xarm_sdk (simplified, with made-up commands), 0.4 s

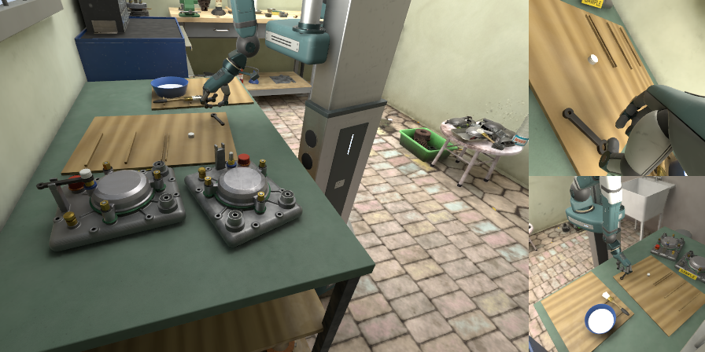R 161 369 848, 19 -1 -98, 3 100 0, 9, tips 18 30 106, 18 64 108, 6 44 74. Base. Camera -734 718 1251, 68 -44 -59, -51 -86 6
arm.set_servo_cartesian([160.5, 369.4, 847.5, -179.9, 11.0, 178.4])
arm.set_gripper_position(78)
arm.move_thumb(17.5, 30.2, 106.4)
arm.move_index(17.9, 64.4, 107.7)
arm.move_middle(6.3, 43.6, 74.2)
base.move(0.0, 0.0, 0.0)

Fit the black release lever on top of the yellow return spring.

arm.set_servo_cartesian([161.3, 369.2, 811.1, -180.0, 11.0, 178.4])
arm.set_gripper_position(77)
arm.move_thumb(17.6, 30.1, 106.4)
arm.move_index(17.4, 64.3, 107.8)
arm.move_middle(6.4, 43.0, 73.9)
